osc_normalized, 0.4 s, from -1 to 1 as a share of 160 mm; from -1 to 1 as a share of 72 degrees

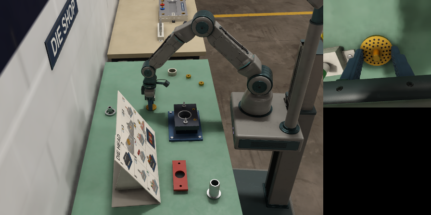R 588 -47 21, 0 0 -100, -2 100 0, 46. Base. Camera 365 1414 1155, 9 -78 -62, -100 -9 -3

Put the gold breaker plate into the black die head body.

[0.001, 0.000, -0.001, 0.000, 0.000, 0.000, 0.99, 0.000, 0.000, 0.000]
